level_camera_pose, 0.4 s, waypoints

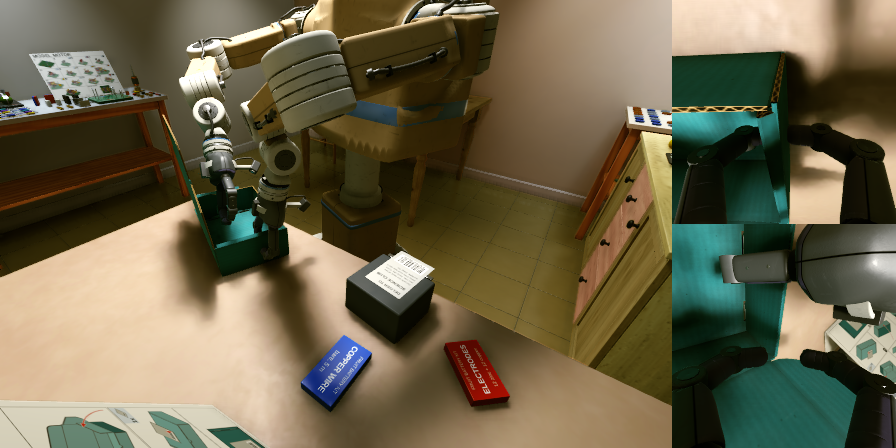R -213 354 543, 22 73 -64, 46 -66 -60, 28, tips 0 -22 130, 0 22 130. L -158 437 552, -24 97 -6, 50 7 -86, 4, tips 0 9 128, 0 -11 131. Base. Camera 465, 1 54 84, 100 -2 0
R447588386522573436546434440028t500500500i500500500 L461609388476597494550507414004t500500500i500500500 B500500500

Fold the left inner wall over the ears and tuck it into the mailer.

R451589375521573435546434441028 L461609388475597496550509414000t500485491i500528474
